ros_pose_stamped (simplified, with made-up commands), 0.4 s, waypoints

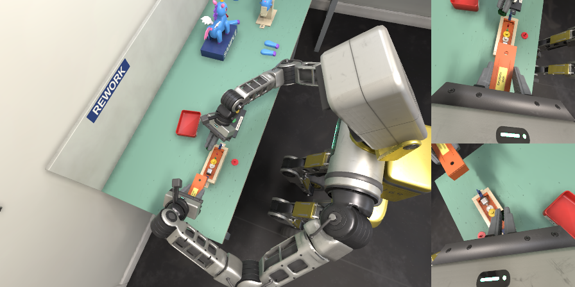R 492 56 94, 28 59 -76, 91 -42 0, 7. L 471 237 123, -2 -63 -78, -100 3 0, 40. Base. Camera 260 350 958, 23 -33 -92, -93 -35 -10
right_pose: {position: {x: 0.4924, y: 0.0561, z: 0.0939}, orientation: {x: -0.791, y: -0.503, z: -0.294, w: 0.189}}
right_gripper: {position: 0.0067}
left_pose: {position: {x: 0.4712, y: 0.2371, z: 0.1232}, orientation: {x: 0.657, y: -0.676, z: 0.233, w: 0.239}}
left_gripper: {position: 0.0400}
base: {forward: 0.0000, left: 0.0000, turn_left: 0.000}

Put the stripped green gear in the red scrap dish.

right_pose: {position: {x: 0.6170, y: -0.0291, z: 0.0927}, orientation: {x: -0.851, y: -0.377, z: -0.334, w: 0.147}}
right_gripper: {position: 0.0000}
left_pose: {position: {x: 0.4713, y: 0.2369, z: 0.1232}, orientation: {x: 0.657, y: -0.676, z: 0.233, w: 0.238}}
left_gripper: {position: 0.0300}
base: {forward: -0.0001, left: 0.0000, turn_left: 0.000}
